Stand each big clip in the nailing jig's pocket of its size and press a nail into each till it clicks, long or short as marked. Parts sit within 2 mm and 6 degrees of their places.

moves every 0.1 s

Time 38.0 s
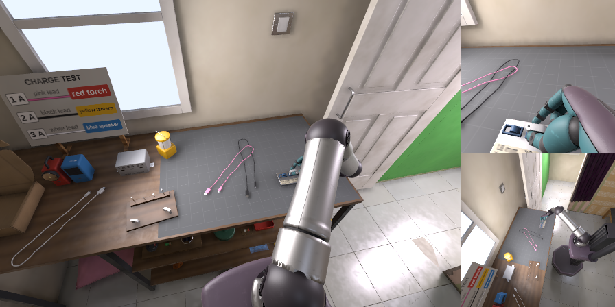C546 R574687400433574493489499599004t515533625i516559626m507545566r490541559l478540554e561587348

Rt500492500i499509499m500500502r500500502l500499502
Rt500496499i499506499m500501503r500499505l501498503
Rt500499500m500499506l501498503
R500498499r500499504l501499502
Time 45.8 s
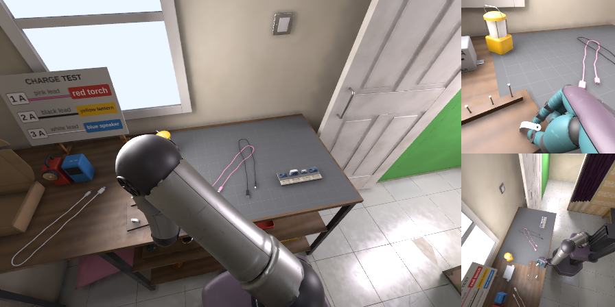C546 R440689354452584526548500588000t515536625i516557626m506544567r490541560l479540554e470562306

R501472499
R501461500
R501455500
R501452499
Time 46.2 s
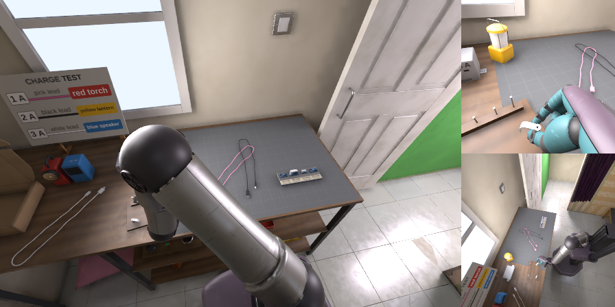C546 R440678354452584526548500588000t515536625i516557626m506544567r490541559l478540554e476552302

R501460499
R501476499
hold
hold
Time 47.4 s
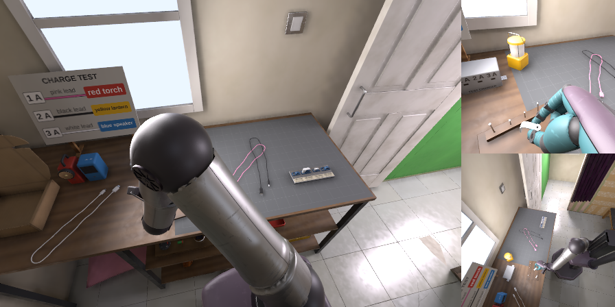C546 R440668354452584526548500588000t515536625i516557626m506544567r490541559l478540554e486545298

B506558500
B505552500
B504542500
B503528499
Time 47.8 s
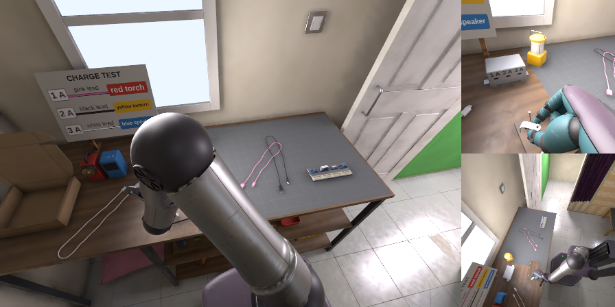C546 R440668354452584526548500588000t515536625i516557626m506544567r490541559l478540554e485545298

B502513499
hold
hold
hold
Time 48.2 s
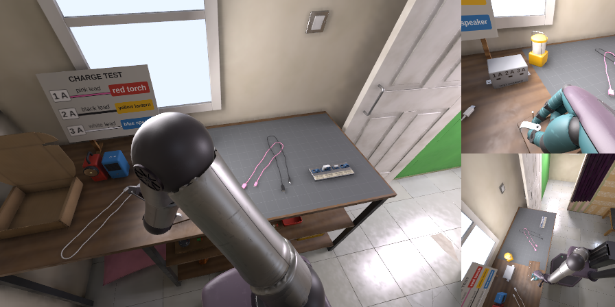C546 R440668354452584526548500588000t515536625i516557626m506544567r490541559l478540554e483545298

hold
hold
hold
hold
R512498508
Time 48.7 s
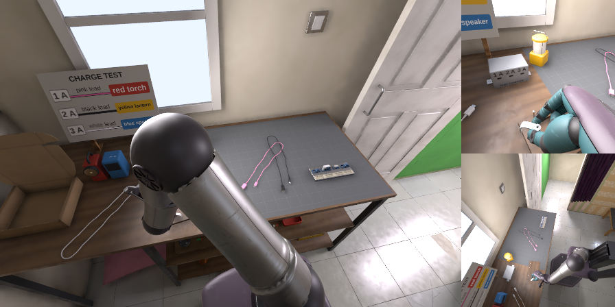C546 R440668354452584526548500588000t515536625i516557626m506544567r490541559l478540554e483545298

R524498517500501500500
R537497527500505501500
R545497532500510501500
R550496536501514502500
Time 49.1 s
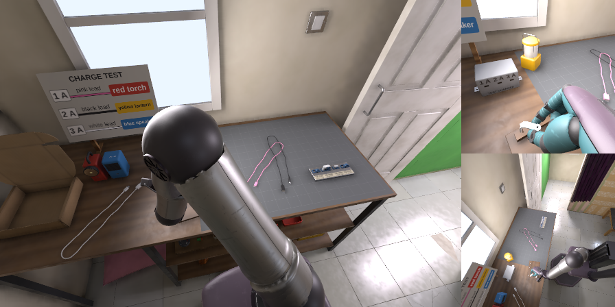C546 R450667361453584528552500585000t515536625i516557626m506544567r490541559l478540554e487544301

R553496538502517503500
R554496538503519504500
R554497537505520506500
R554497533506520506500
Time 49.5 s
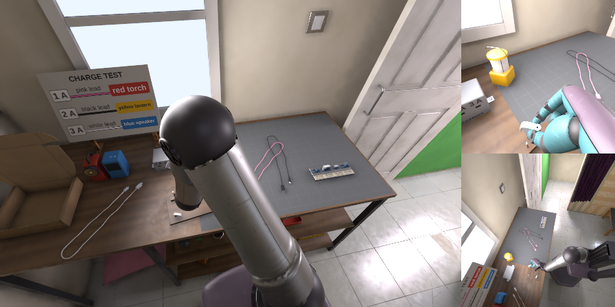C546 R465666373456581538567501575000t515536625i516557626m506544567r490541559l478540554e491544306

R554498529507520506500
R554498524507520506500
R554498519507520507500
R555498514507521506500
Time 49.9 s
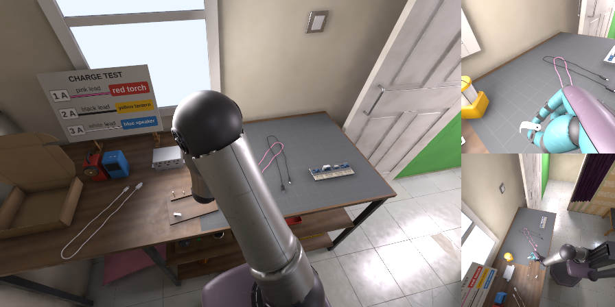C546 R484665384461575554582501557000t515536625i516557626m506544567r490541559l478540554e493546312

R557499510505521506500
R557499507503522505500
R557499506501522505500
R557498505500522505500
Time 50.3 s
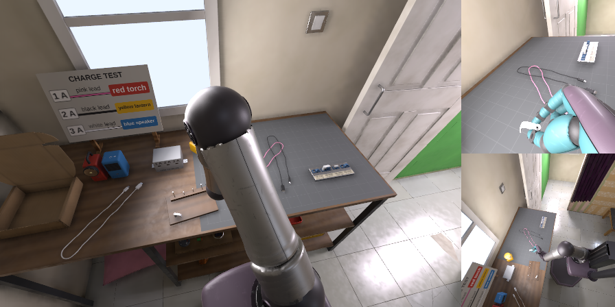C546 R506665388473569568595505532000t515536625i516557626m506544567r490541559l478540554e497547316

R556498505499522505500
R555498505499522505500e511499506
R554499505499522505500
R554499505500522505500
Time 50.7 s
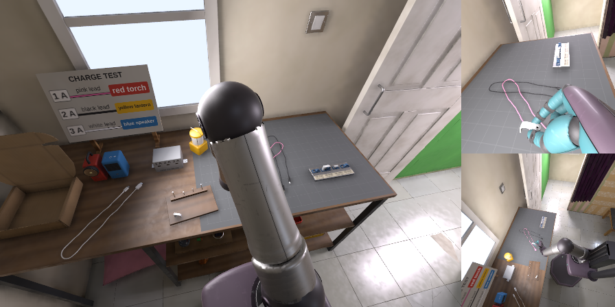C546 R525664390488568572599512506000t515536625i516557626m506544567r490541559l478540554e501546318

R554499505500522505500
R554499505500522505500
R554500504500522505500
R554500504501522505500
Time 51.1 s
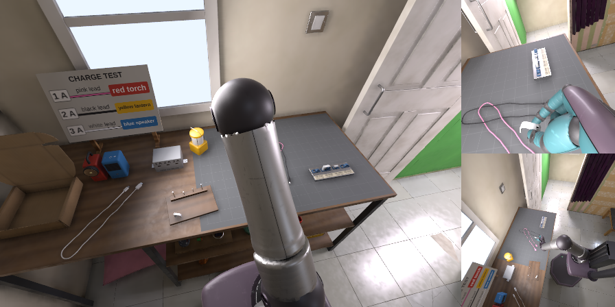C546 R544664392503568574597517481000t515536625i516557626m506544567r490541559l478540554e507547322

R554501504501522505500t499507498r499501499l500500499
R554500504502522505500
R554501504502521506500
R555501504502521506500
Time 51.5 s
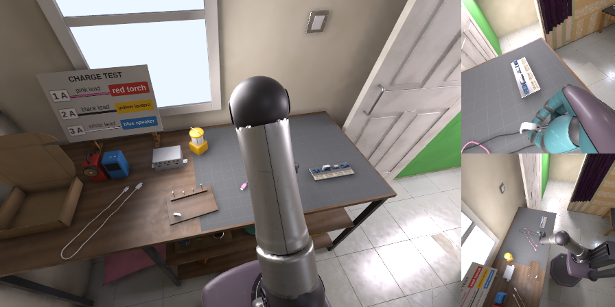C546 R563665393517567572587524457000t514537625i516557626m506544567r490542559l478540553e514549327

R556501505502522505500t502506498
R556501506501522505500
R556501508499522505500
R556501509497521507500
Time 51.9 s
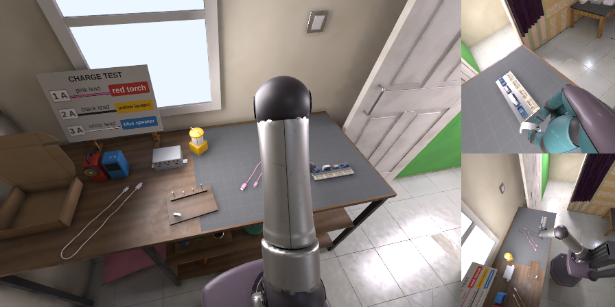C546 R582665395531567567571530437000t515536624i516557626m506544567r490542559l478540553e525551332

R556500511496521507500
R556501513494520508500
R556501515494520508500
R558501517493519508500
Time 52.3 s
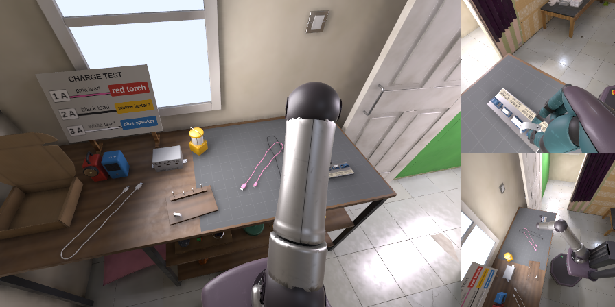C546 R602666399540574554551530420000t515536624i516557626m506544567r490542559l478540553e542558337

R560502518493519508500
R562503520494519507500
R562506520496519506500
R557514518498518505500e548569516
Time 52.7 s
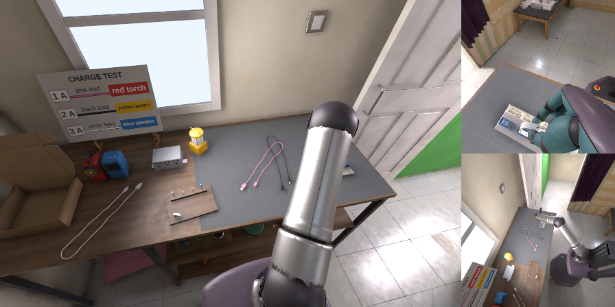C546 R622668405544582538528527408000t515536624i516557626m506544567r490542559l478540553e558573343

R549522515499516503500e543576513
R535530509500513502500
R521533505501510500500
R509531502
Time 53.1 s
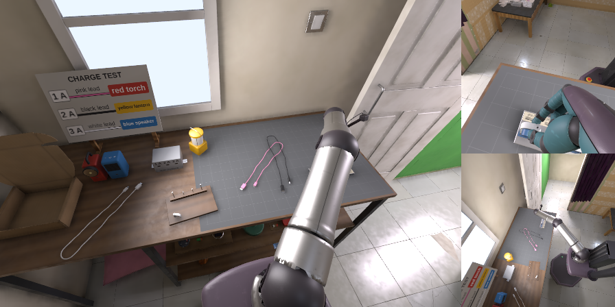C546 R636677409546584529511527404000t515536624i516557626m506544567r490542559l478540553e570597346

R503526501
R500516500
hold
hold
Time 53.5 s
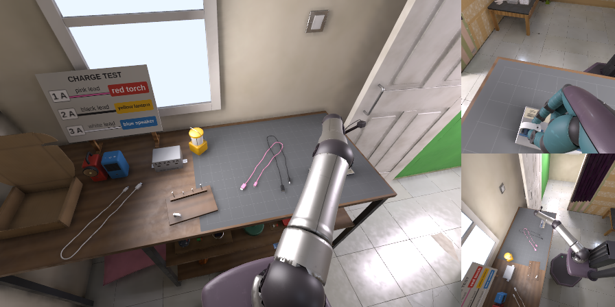C546 R637684409547584528509527404000t515536624i516557626m506544567r490542559l478540553e571605347

R499499499
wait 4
R498499498
hold
hold
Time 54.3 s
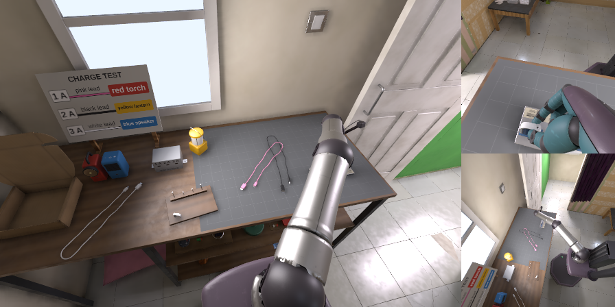C546 R637685409547583528510527404000t515536624i516557626m506544567r490542559l478540553e571604347

hold
hold
R499500500500502500500
R499502500500503501500
R499503499
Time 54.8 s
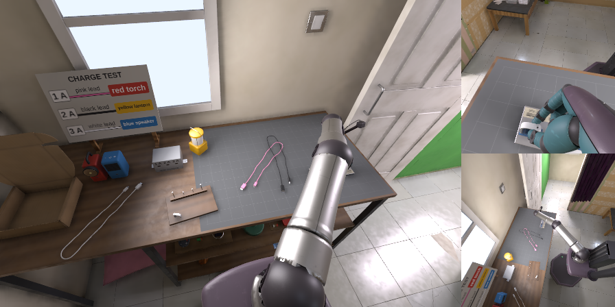C546 R637685409547584528508527404000t515536624i516557626m506544567r490542559l478540553e571606348

R500503499
R500502499
R500502499
R500502498
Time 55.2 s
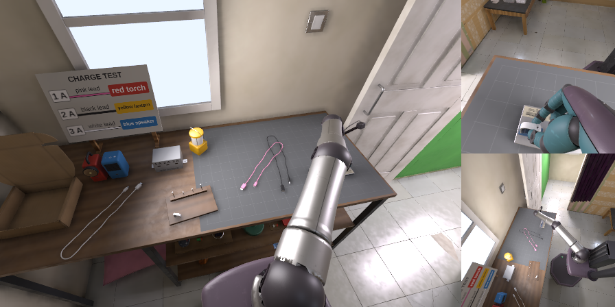C546 R637686409547584527507527404000t515536624i516557626m506544567r490542559l478540553e571608348

R501501497500500499500
R500500498499500499500
R500500499497500498500
R499500502493500498500
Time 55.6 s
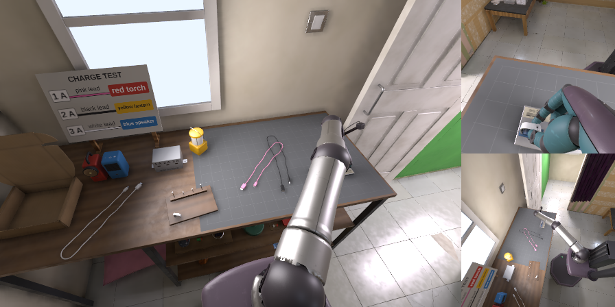C546 R637687409548584526507526404000t515536624i516557626m506544567r490542559l478540553e570610348

R498500501492500497500
R497500499
Re496523500
hold
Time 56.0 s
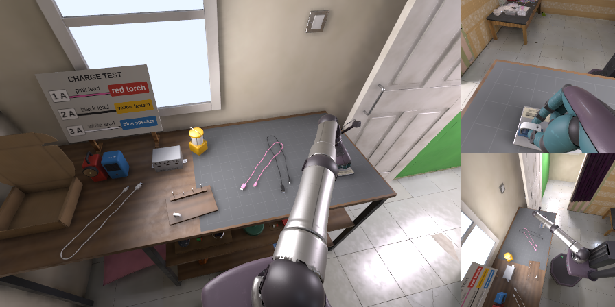C546 R637687409550584520508519402000t515536624i516557626m506544567r490542559l478540553e568623349

hold
hold
hold
R499497498
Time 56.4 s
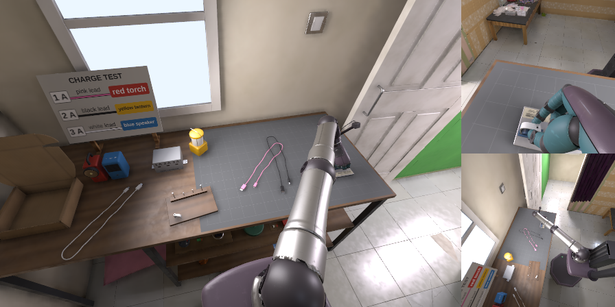C546 R637688409550584520508519402000t515536624i516557626m506544567r490542559l478540553e568626349

R499496498
R499494498
R499493498
R499491498502500500500
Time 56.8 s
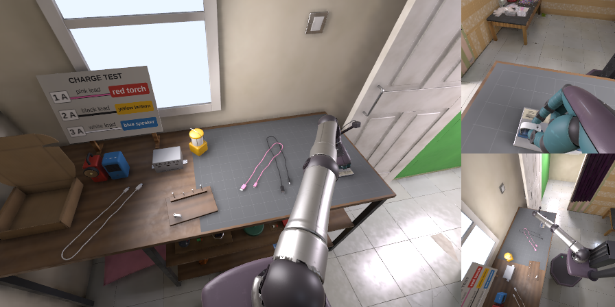C546 R637687409550584520508519402000t515536624i516557626m506544567r490542559l478540553e569622349

R499488498505501501500
R499487497506501501500
R499489496506501501500
R499492496504500500500
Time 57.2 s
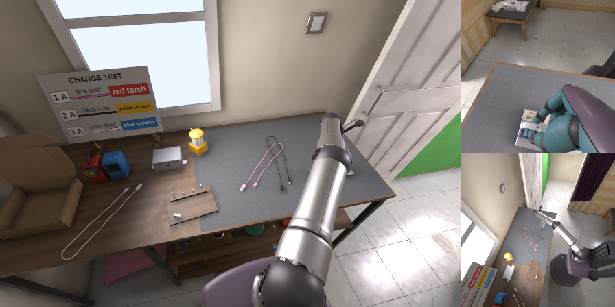C546 R637684409550583524507524403000t515536624i516557626m506544567r490542559l478540553e572609347

R499494497503500500500
R499496498
hold
hold
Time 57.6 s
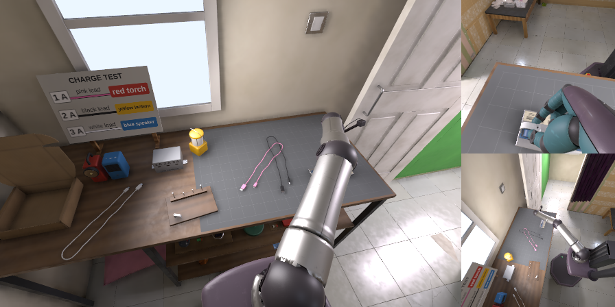C546 R637682409550583526507527404000t515536624i516557626m506544567r490542559l478540553e573604346

hold
R498499499 B500499500
R497499498 B500498500
R495499498 B500496500
R493498498t502506499 B500494500
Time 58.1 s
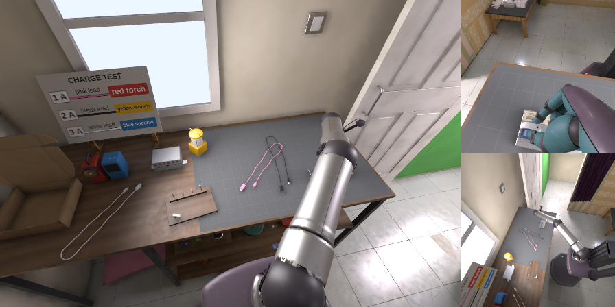C546 R636682408550583526507527404000t515536624i516557626m506544567r490542559l478540553e573604346

R492498498 B499493500
R490498497 B499492500
R488499496 B499490500
R486499496 B499489500
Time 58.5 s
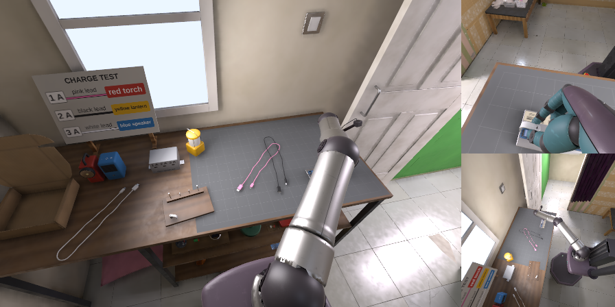C546 R633682408550583526507527404000t516536625i516557626m506544567r490542559l478540553e572600346

R486499496 B499488500
R484499496 B499487500
R483498496 B499485500
R481499496 B499485500
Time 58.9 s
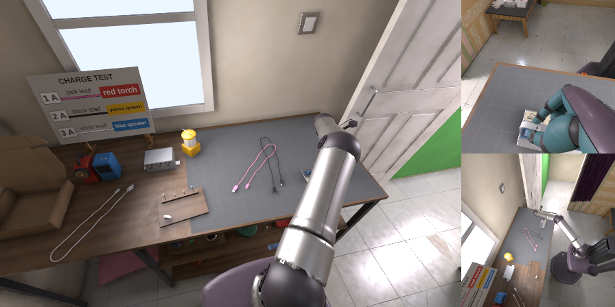C546 R627682407550583526507527404000t516536625i516557626m506544567r490542559l478540553e570596345

R481499495 B499484500
R479499495 B499484500
R479499495 B499483500
R479499495 B499483500
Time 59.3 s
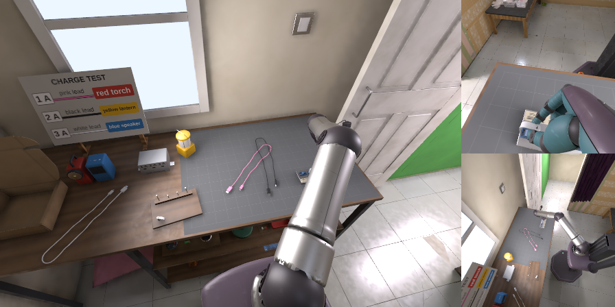C546 R620682406550583526507527404000t516536625i516557626m506544567r490542559l478540553e569591345

R479499494 B499482500
R479499494 B499482500
R479499494 B499482499
R479499495t500507498 B499483499
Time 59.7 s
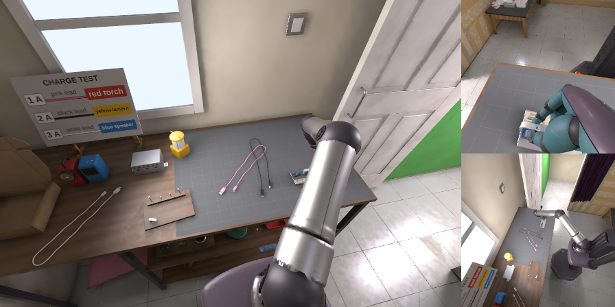C546 R613682404550583526507527404000t516536625i516557626m506544567r490542559l478540553e566587345

R479499495e490490501 B499484500
R479499495 B499484501
R480499495 B499484500
R482499496 B499485500
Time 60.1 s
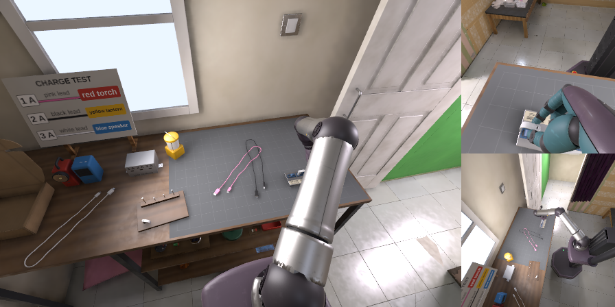C546 R607682403550583526507527404000t515536625i516557626m506544567r490542559l478540553e563584345

R483499496 B499486500
R484499496 B499488500
R486499496 B499489500
R488499496 B499490500
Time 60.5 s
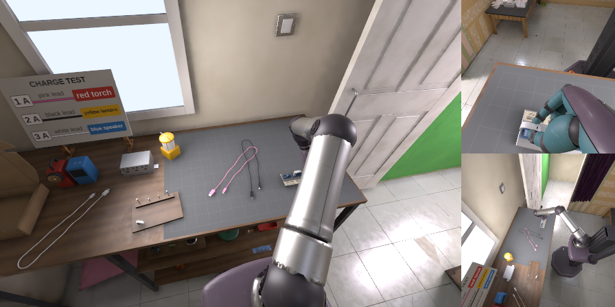C546 R601682402550583526507527404000t515536625i516557626m506544567r490542559l478540553e562582345

R488499497 B499491500
R490499497 B499492500
R491499497 B500494500
R494499498 B500495500
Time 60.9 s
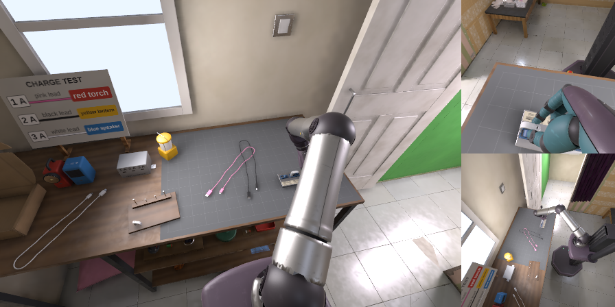C546 R598682401550583526507527404000t515536625i516557626m506544567r490542559l478540553e561581345

R496499499
hold
R499499498
hold
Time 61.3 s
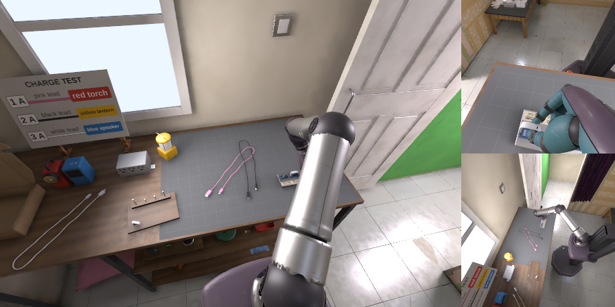C546 R597682401550583526507527404000t515536625i516557626m506544567r490542559l478540553e561580345

hold
hold
R501503500501497500500
R501506500501495500500
R501509500501495500500
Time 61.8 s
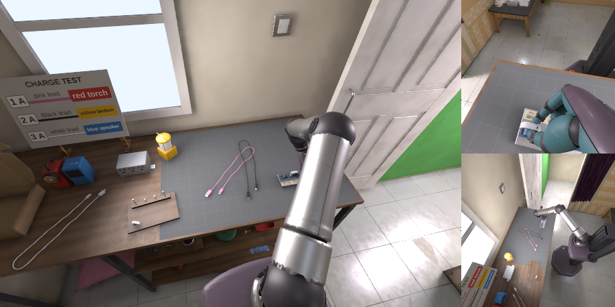C546 R598684401549582529510527404000t515536625i516557626m506544567r490542559l478540553e561580345

R501508499
R500506499
R500504499
hold
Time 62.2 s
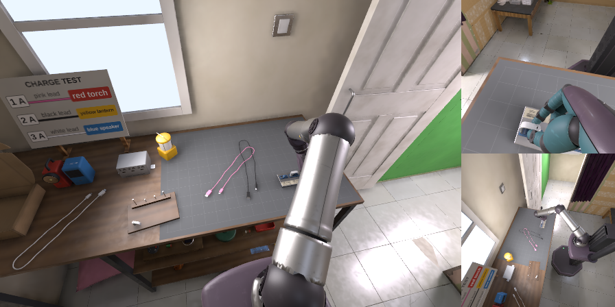C546 R598686401548582529511528405000t515536625i516557626m506544567r490542559l478540553e561581346

hold
hold
R500501499
R500502499501499500500
R500503499
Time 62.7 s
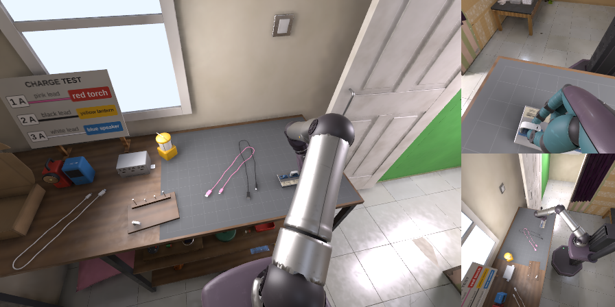C546 R598687402548582530512528405000t515536625i516557626m506544567r490542559l478540553e561582346

R500503499
R500503500
hold
R500501499
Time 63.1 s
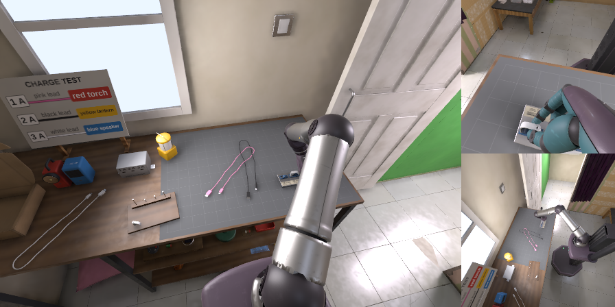C546 R598688402548582531512528405000t515536625i516557626m506544567r490542559l478540553e561582346

R501501497
R501501498498500500500
R500501499496500499500
R499501503490500497500
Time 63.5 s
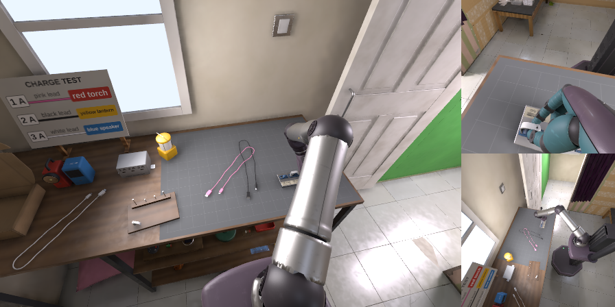C546 R598689402548583528512525404000t515536625i516557626m506544567r490542559l478540553e561583346

R498501504484501495500
R497501506480501494500
R497501506480501494500
R497501504486500496500
